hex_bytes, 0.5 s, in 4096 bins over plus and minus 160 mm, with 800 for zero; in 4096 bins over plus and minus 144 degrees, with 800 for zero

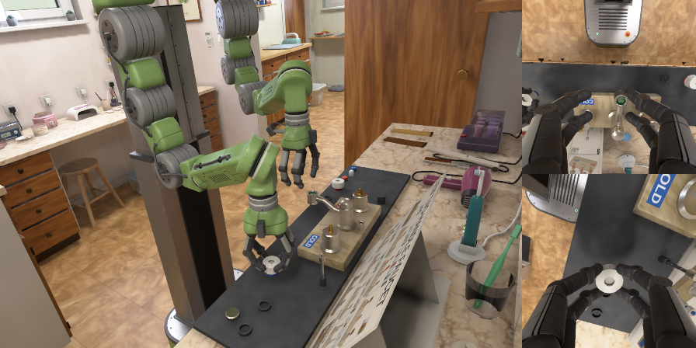R -30 513 611, 1 100 0, 98 -1 -21, 17, tips 20 -16 146, 18 18 145, -18 16 145, -18 -15 145. L 63 413 818, 0 100 0, 57 0 82, 50, tips 19 33 147, 18 -33 147, -18 -33 146, -18 34 147. Base. Camera 593, -4 43 90, 99 10 0

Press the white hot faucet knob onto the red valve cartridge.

B6CBEB546800800800FBE8088017FC80D7F87FE8067FE80380D7FF807816D28986800800800995800800800800800800800800800800800800800800800
